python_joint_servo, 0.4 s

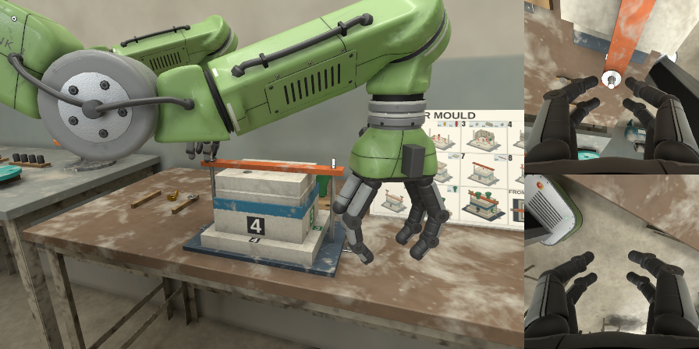R joints 30 -17 61 65 126 140 129, 422 -394 162, 0 0 -100, 84 -55 0, 48, tips 18 -32 147, 18 32 147, -18 31 147, -18 -31 147. L joints -21 -22 87 39 57 -151 127, 429 90 204, -14 15 -98, -71 -71 -1, 38, tips 18 26 147, 18 -27 147, -18 -26 146, -18 26 146. Torso joints 822. Base. Camera 78 -589 371, 59 76 -29, 78 -62 -4
right.servo_j([0.520, -0.298, 1.062, 1.135, 2.199, 2.439, 2.260])
right.gripper.move(0.048)
right.move_thumb(0.018, -0.032, 0.147)
right.move_index(0.018, 0.032, 0.147)
right.move_middle(-0.018, 0.031, 0.147)
right.move_ring(-0.018, -0.031, 0.147)
left.servo_j([-0.364, -0.391, 1.517, 0.685, 0.998, -2.643, 2.217])
left.gripper.move(0.038)
left.move_thumb(0.018, 0.026, 0.147)
left.move_index(0.018, -0.027, 0.147)
left.move_middle(-0.018, -0.026, 0.146)
left.move_ring(-0.018, 0.026, 0.146)
torso.move(0.822)
base.move(0.000, 0.000, 0.000)

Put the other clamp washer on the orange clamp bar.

right.servo_j([0.519, -0.294, 1.052, 1.135, 2.205, 2.431, 2.266])
left.servo_j([-0.357, -0.324, 1.549, 0.627, 1.073, -2.741, 2.249])
left.gripper.move(0.042)
left.move_thumb(0.018, 0.029, 0.147)
left.move_index(0.018, -0.029, 0.147)
left.move_middle(-0.018, -0.029, 0.146)
left.move_ring(-0.018, 0.029, 0.146)
torso.move(0.824)
